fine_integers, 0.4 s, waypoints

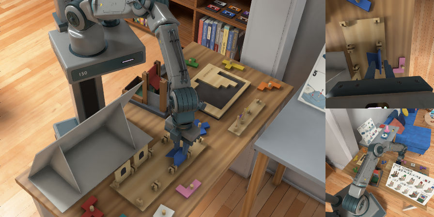R 696 108 90, 1 0 -100, 92 40 1, 24. Base. Camera 1383 -311 1079, -63 32 -71, 44 90 1
69594,10779,8982,17130,26205,18,2397,0,0,0

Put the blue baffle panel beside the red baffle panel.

69558,10703,8968,17128,26208,15,0,0,4,-1
